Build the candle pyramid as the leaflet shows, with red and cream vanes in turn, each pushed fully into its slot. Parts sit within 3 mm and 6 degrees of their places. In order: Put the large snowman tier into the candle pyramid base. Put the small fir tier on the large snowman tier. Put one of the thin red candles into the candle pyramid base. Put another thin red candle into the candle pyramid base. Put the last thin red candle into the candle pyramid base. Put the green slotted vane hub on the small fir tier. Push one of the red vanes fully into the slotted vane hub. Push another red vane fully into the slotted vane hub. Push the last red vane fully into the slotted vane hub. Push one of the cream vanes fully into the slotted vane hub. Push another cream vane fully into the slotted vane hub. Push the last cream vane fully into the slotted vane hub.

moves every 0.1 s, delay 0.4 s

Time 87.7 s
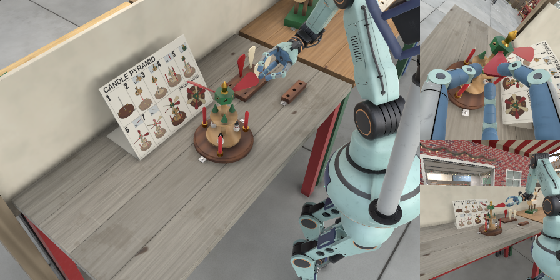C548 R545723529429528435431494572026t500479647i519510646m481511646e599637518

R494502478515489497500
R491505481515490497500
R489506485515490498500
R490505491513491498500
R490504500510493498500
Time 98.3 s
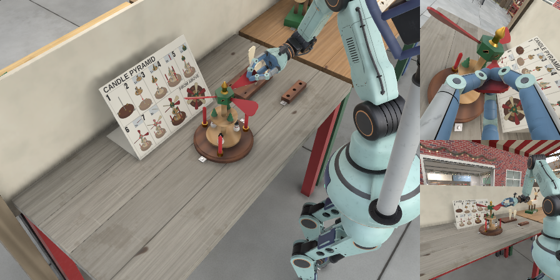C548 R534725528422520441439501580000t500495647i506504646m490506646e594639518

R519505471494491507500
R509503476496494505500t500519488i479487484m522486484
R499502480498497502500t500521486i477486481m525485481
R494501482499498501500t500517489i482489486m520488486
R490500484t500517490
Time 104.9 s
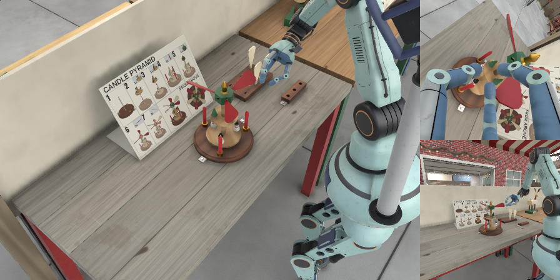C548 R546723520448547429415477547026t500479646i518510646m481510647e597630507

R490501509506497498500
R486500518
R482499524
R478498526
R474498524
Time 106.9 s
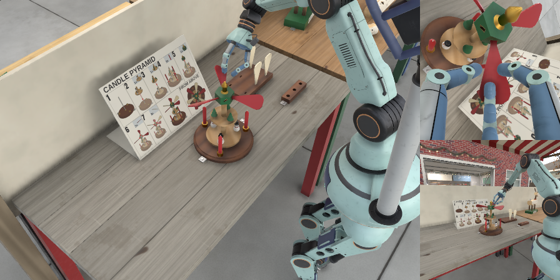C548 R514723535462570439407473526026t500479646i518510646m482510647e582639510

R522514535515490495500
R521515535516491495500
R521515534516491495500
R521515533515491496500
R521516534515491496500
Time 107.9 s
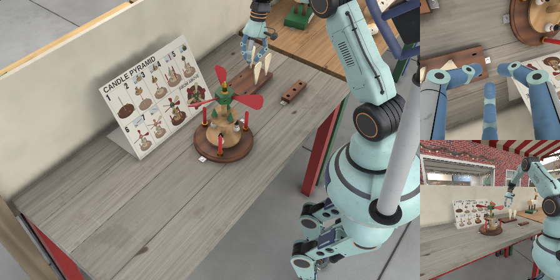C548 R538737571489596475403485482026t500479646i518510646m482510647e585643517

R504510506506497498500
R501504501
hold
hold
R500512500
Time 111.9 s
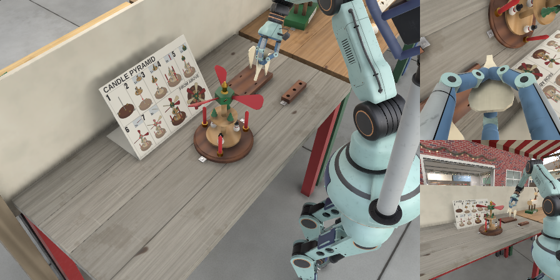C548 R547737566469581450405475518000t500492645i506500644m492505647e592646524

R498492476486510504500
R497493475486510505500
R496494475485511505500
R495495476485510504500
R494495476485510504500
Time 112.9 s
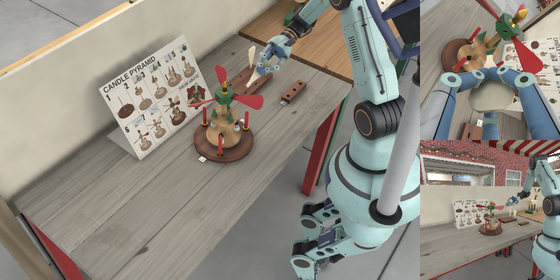C548 R542727539434540436426484566000t500492645i506500644m493505647e597639520

R489502489492506503500
R494501495496503501500
hold
R500500500
hold
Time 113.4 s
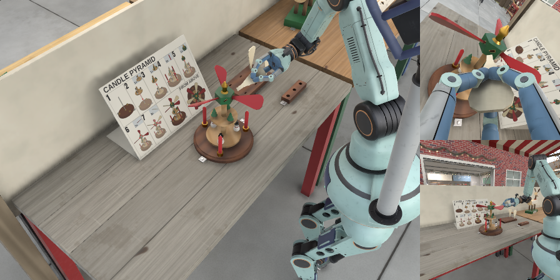C548 R536726528421521442440496580000t500492645i506500644m493505647e595639519

hold
hold
R499501500497501499500
R498501499495503497500
R498501498
R496500497
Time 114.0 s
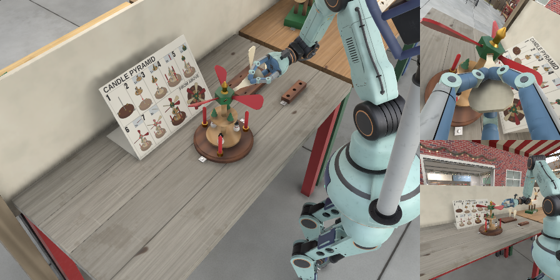C548 R534726526419517444443499582000t500492645i506500644m493505647e594640519

R490502493
R485503490
R489502492
hold
hold
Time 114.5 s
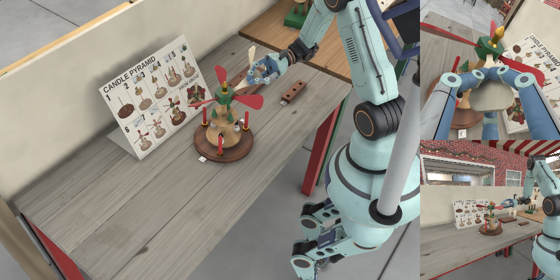C548 R532727525418516445445504584000t500492645i506500644m493505647e594640519

hold
R494501496
R491501493
R491500494
R495500496t500515491i480492486m522486484
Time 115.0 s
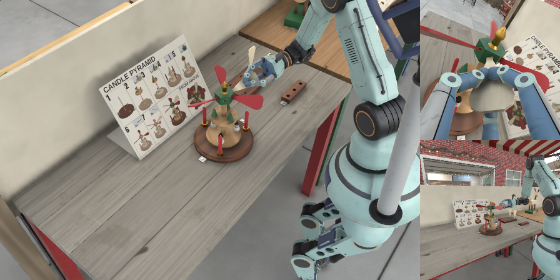C548 R529727523418516445445504584000t500492645i506500644m493506646e592640518

R498500499t500505497i493497496m508495496
R502500501t500499500i501501500m499500500
R502499501t500497500i503502500m497501500
Rt500496500i504503500m496502500
R500500501t500491500i509507501m490505499
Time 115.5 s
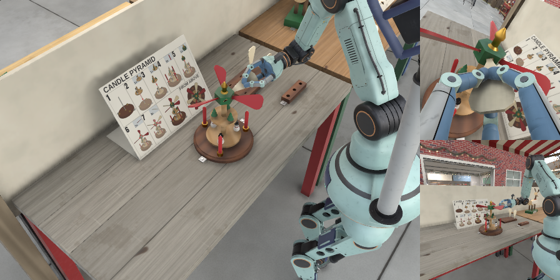C548 R528727522418516445445504584000t500492645i506500644m493506646e591640517

Ri509509502m489505500
Rt500493501m493503500
Rm498500500
R507499504
R517497512m501499500
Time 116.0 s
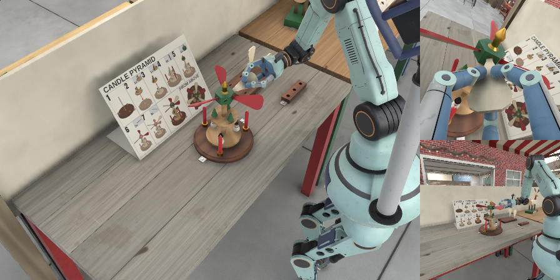C548 R529727522418516445445504583015t500484646i513505645m486510646e591640517

R526495518
R529495521501499500500
R526495516504497499500
R518494507508494498500
R513493497511491498500
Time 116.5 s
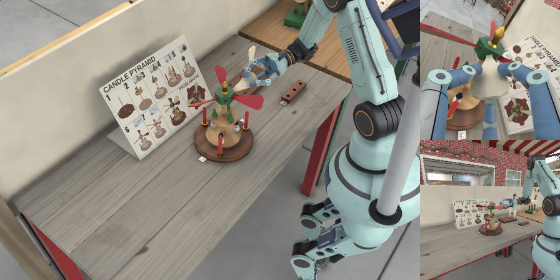C548 R534726526418516445445504584026t500479647i518510646m482511646e593640518

R511492490513489497500
R508493486514489497500
R506494482515489497500
R503496480515489497500
R499497479514488497500
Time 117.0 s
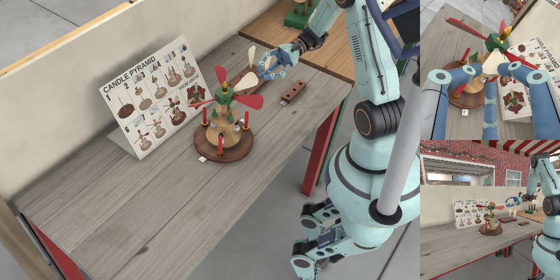C548 R545723530424526440437495577026t500479647i518510646m482511647e600637518

R496500479514488497500
R494502480514489497500
R492504482514489497500
R490506485514489497500
R490506490512491498500
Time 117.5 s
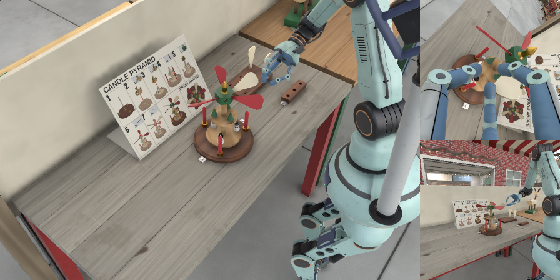C548 R547722519440547435422480559026t500479647i518510646m482511647e600628504

R492504497510493498500
R493502507507495498500
R490500517
R486500526
R481500530
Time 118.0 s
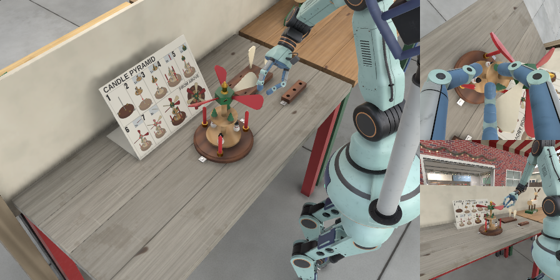C548 R543724512453564439412472538026t500479647i518510646m482511647e599624493

R477499528
R473499525
R471499521
R468499518
R466499513
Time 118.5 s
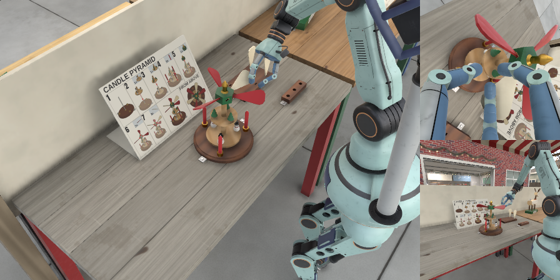C548 R537725522458568440410472532026t500479647i518510646m482511646e595627499

R464499508
R463499503
R464499498
R465498493
R465498488
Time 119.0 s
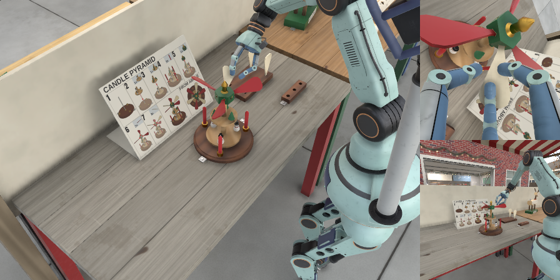C548 R519725533458568440409472532026t500479647i518510647m482511646e586635507

R468499483
R470499479
R477498479
R483499480
R490499486
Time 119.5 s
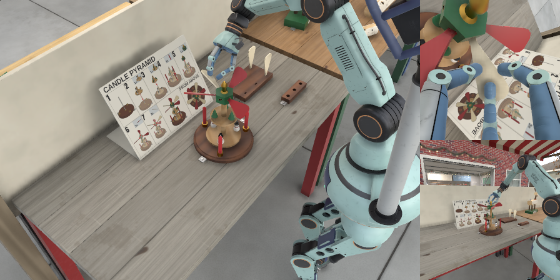C548 R499724530458569441410472532026t500479647i518510647m482511646e578641509

R496500494
hold
hold
hold
R505490508502498500500
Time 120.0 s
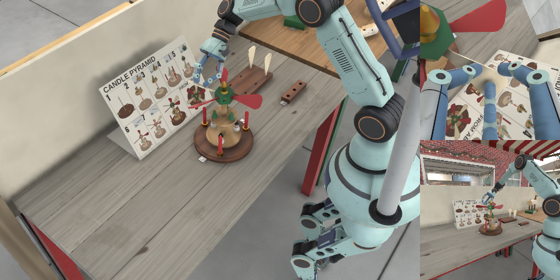C548 R489723521457569441410472533026t500479647i518510646m482511646e573642504

R511481518505497499500
R518480530508495497500
R523484539509494497500
R526492543510493496500
R527500542511492496500
R530505542511492496500
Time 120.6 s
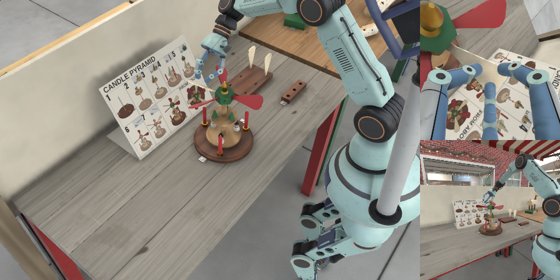C548 R491720524459571442409471530026t500479647i518510646m482511646e575641504

R530508540511493496500
R531511540511492496500
R532513539511492496500
R533515538511493496500
R533516537511493496500
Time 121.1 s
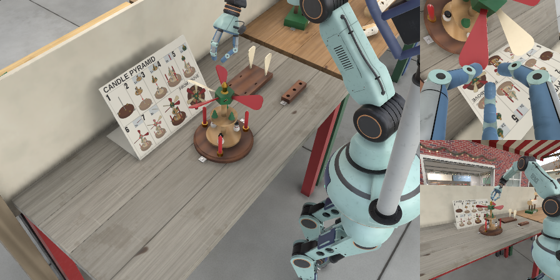C548 R506716547471583452404473512026t500479647i518510647m482511646e578643511

R533516535511493496500
R533518535511493497500
R533519533511493497500
R534520532511493496500
R535521532511493496500
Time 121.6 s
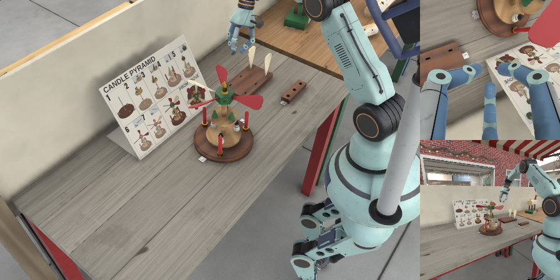C548 R524724568483592466402479494026t500479647i518510647m482511646e581646518

R535523531510493496500
R534523530510493496500
R532525528510494496500
R524524520509494497500
R517521514508495498500
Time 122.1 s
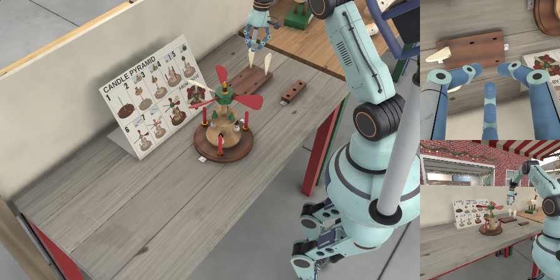C548 R543735587492598483403488477026t500479647i518510647m482511646e586648523

R508511507505497499500
R502503502
R500500500
hold
R500502499
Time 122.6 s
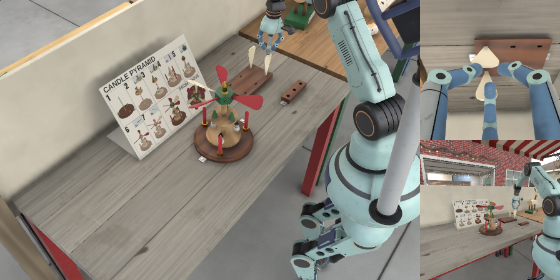C548 R558747600498600498407498465026t500479647i518510647m482511646e589649527

R499512499500501499500
R499523500
R499530500
R500533500t500505500i496498500m504498500
R500529500
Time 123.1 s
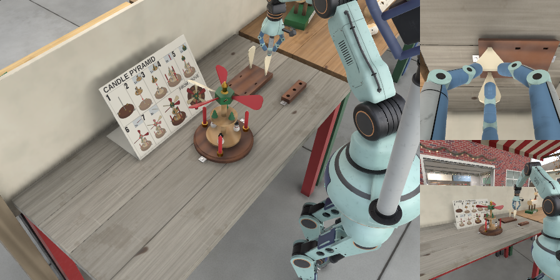C548 R559749600499600500407499464026t500479647i518510647m482511646e589649527

R500522501t500505500i496498500m504497500
R500512500t500505500i496498500m504497500
R500503500t500505500i496498500m504497500
Rt500505500i496498500m504498500
R500500500t500505500i495497500m505498500
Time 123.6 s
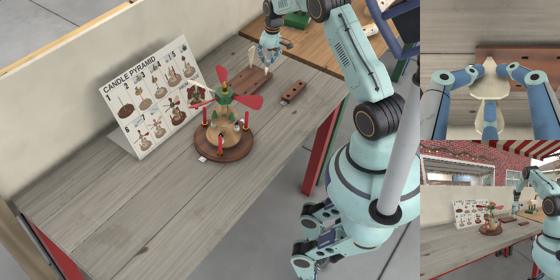C548 R559764600500600500407500464018t500483647i515509647m485509647e587656531

Rt500505500i495497500m505497500
Rt500501500i495497500m500500499
Rt500499499i494497499
Rt500506497i494497497m508495496
Rt500515493i484492489m520488489
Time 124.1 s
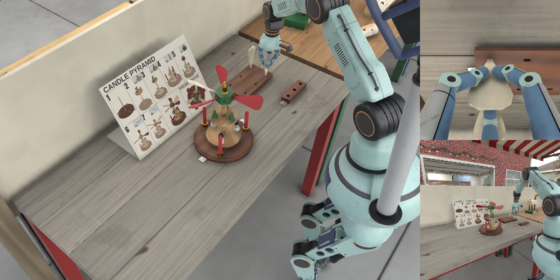C548 R559766600500600500407500464008t500489647i511506647m489506647e587657532

Rt500522487i476487480m529483480
R500498500t500523485i473485476m530482476
R500486500i474486477
R499474500499501500500
R499469498495504502500
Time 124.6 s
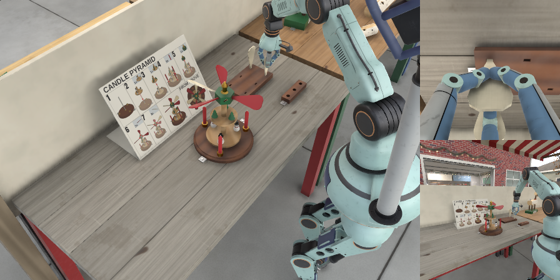C548 R559766600500600500407500464001t500493646i506503646m491506647e587657532

R499471494490508503500
R499474490487510503500
R499477486486511504500
R499480483486511505500
R498482480485511504500
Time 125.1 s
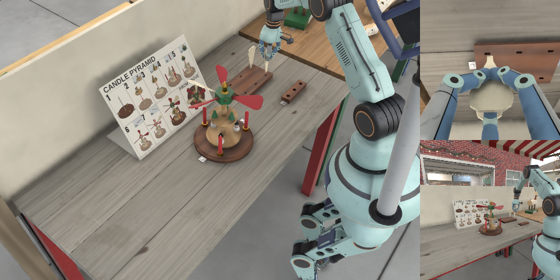C548 R558756599498600495405496469000t500494646i506502646m491506647e588654530

R498483477485511504500
R498484477486511504500
R497485475485511505500
R497487474485511505500
R497488474486511504500
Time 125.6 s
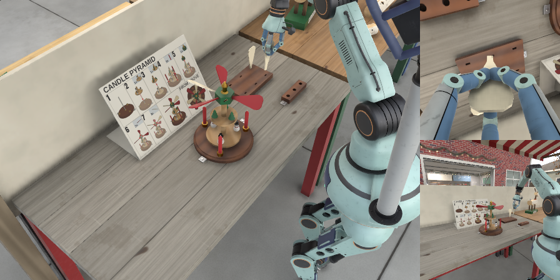C548 R557744590487595471402484492000t500494646i506502646m491506647e592653531

R497489473486511504500
R496489472485511505500
R496489472485511505500
R495490472485511504500
R494491471485511504500
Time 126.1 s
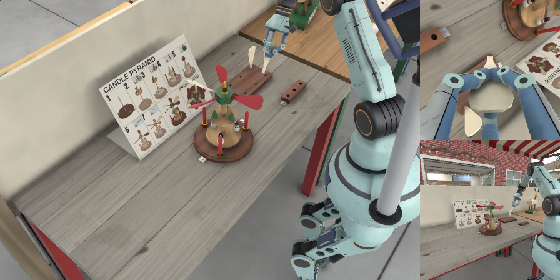C548 R555737577473585454404478515000t500494646i506502646m491506647e595649529

R494493472486511504500
R493493471486511504500
R493493470486511504500
R492494471486511505500
R491495471486511505500
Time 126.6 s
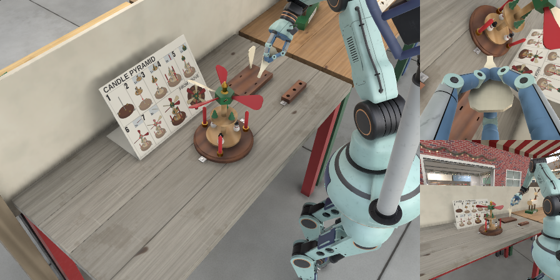C548 R551730559454565440413478544000t500494646i506502646m491506647e598644525

R489496471486511504500
R488497471486510504500
R486498471486510504500
R483500473486511504500
R482501474486511504500
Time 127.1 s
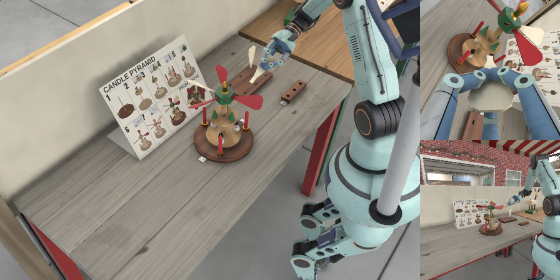C548 R546726543436545438426486566000t500494646i506502646m491506647e599639520

R483502480489508504500
R486503486492506503500
R492502493
R498501498499501500500
hold
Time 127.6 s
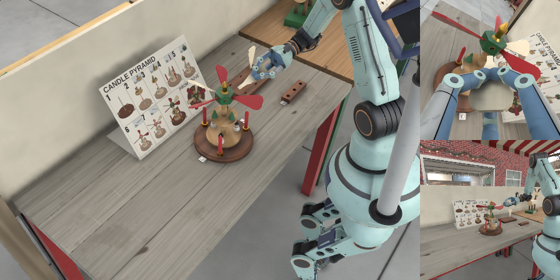C548 R537725528421524443442501581000t500494646i506502646m491506647e597637517

hold
R500502499502500504500
R500504498503499507500
R499503498
R496501498
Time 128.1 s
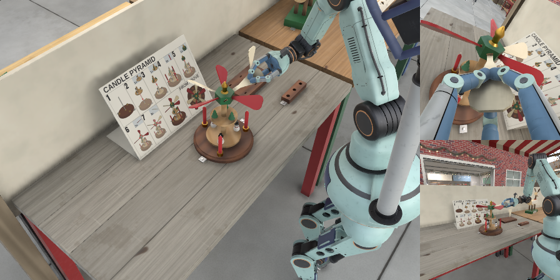C548 R534726526419520446445504584000t500494646i506502646m491506647e595638517

R490502493
R485503489
R489502492
hold
hold
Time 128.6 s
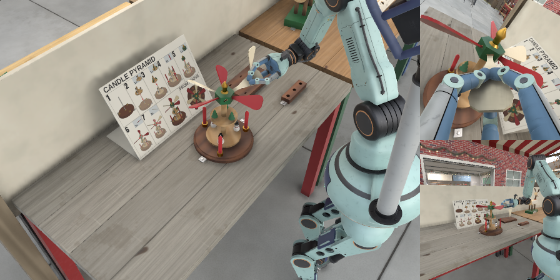C548 R533727525418516445444498583000t500494646i506502646m491506647e594639518

hold
R496500497500502500500
R494500496500503500500
R495500496
R496500497t500517490i480489485m523486484
R499500499t500506497i493496496m508495496
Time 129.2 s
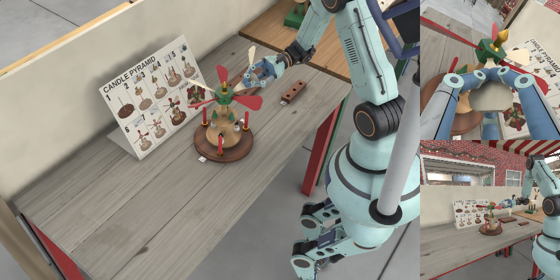C548 R530727522418516445444498583000t500494646i506502645m491506647e592640517

R501500501t500499500i501500500m499500500
R501500501t500497500i502501500m498501500
Rt500495499i504502499m496502499
Rt500489500i510506500m490505499
Rt500489501i510507501m490505499
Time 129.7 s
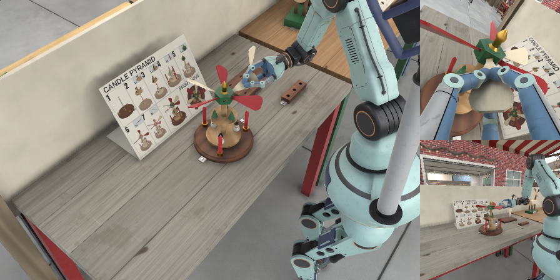C548 R529727522416517448447498585000t500493646i506502646m491506647e592639516

Rt500492501m495503500
Rm499500500
R506499505
R517497512m501499500
R526495517
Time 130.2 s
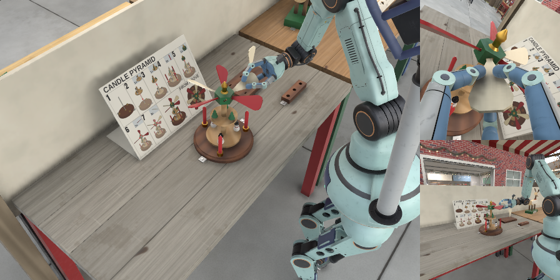C548 R529727522417516447447498584020t500482646i515507646m482510646e592639517

R530495520501499500500
R525495515504497499500
R517494506508494498500
R512492497511491497500
R510491490513490496500
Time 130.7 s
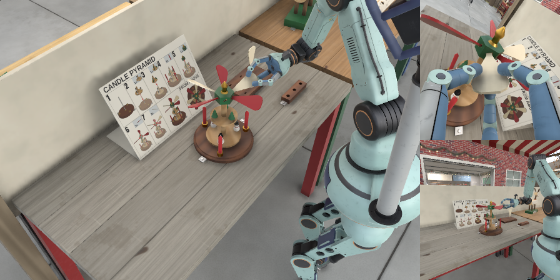C548 R536726526416516448447498585026t500479647i518510647m481511646e596639518

R508492485513489496500
R505493481514489496500
R501495479514489496500
R498498478514489496500
R496501478514488496500
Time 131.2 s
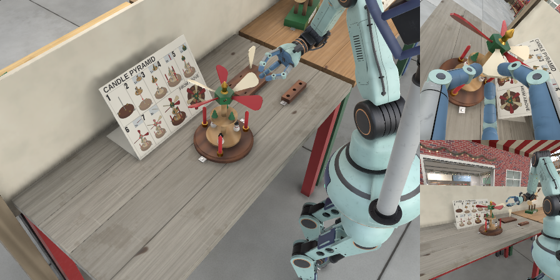C548 R545723529423526442438490578026t500479647i518510647m482510646e601634514

R493503479514489496500
R491505481514489496500
R491507485513490496500
R491506492511491496500
R493504500508493497500
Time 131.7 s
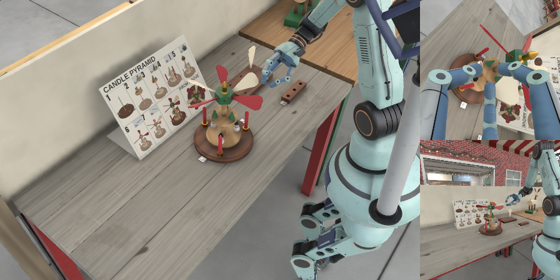C548 R547721517440550437421476557026t500479647i518510647m482510646e601626500

R493503510505496499500
R490501521
R485499528
R481499530
R477499528
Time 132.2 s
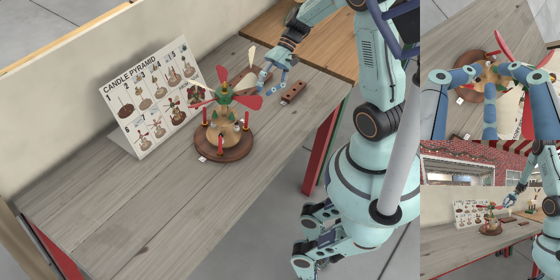C548 R543725511455567441411471536026t500479647i518510647m482510646e599623491

R473499526
R471499521
R468499517
R466499513
R465499508
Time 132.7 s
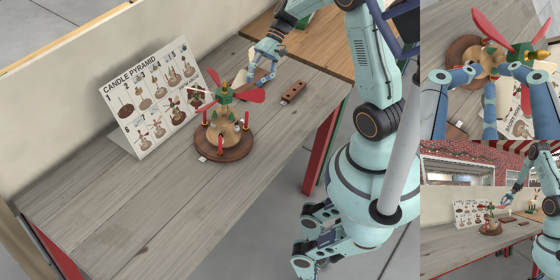C548 R534725525456568441410471534026t500479647i518510647m482510646e594628501

R464499503
R463499498
R464499492
R466498488
R468498483
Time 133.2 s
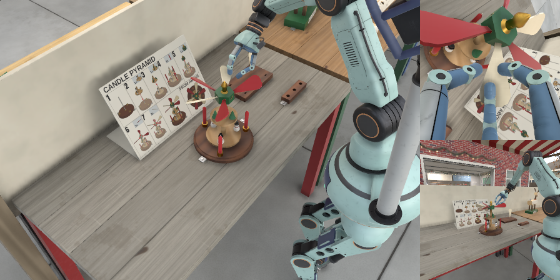C548 R518724533456568441410471534026t500479647i518510647m482510646e585636508

R471499479
R476499478
R484499481
R491499487
R497500494
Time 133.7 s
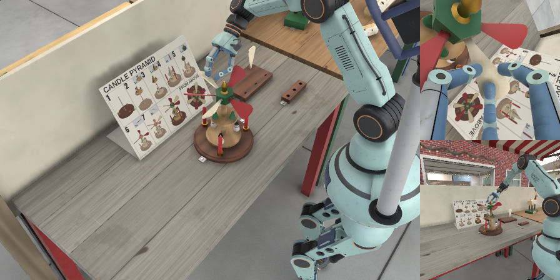C548 R499724530456568441410471534026t500479647i518510647m482510646e577641507

R499500499
hold
hold
R505490508502499499500
R511481518505497498500
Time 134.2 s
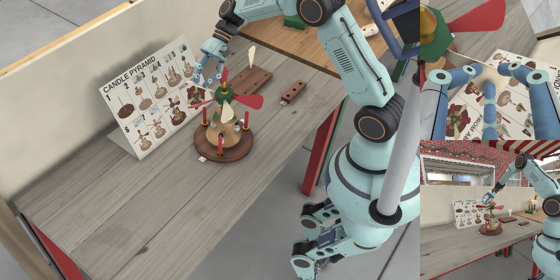C548 R489723521456568442411471534026t500479647i518510647m482510646e574641504

R518479529507494497500
R523484537509493497500
R526491543511492496500
R527498544511492495500
R526504544511492495500
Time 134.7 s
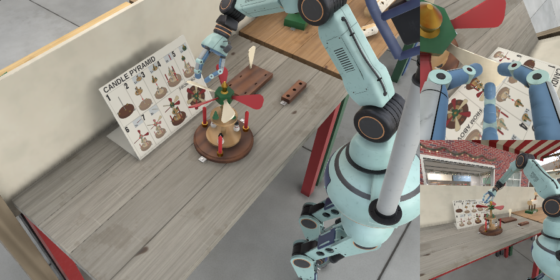C548 R490721523457570443410471532026t500479647i518510647m482510646e575640504

R525508544511492495500
R525511544511491495500
R524514543511491496500
R524516543512492496500
R523517542512492496500
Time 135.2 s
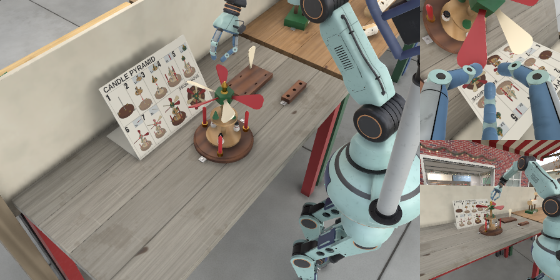C548 R505716547471583452404473512026t500479647i518510647m482510646e578643511

R523518541511492495500
R523519542511492495500
R522521542511493496500
R521522541510493496500
R521523541510493496500
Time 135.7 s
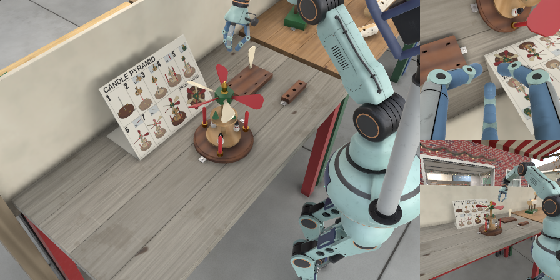C548 R518722569483592466402480494026t500479647i518510647m482510646e578651521

R522524542510493496500
R521524540510494497500
R520525539509494497500
R515523532507495497500
R511520523506497498500
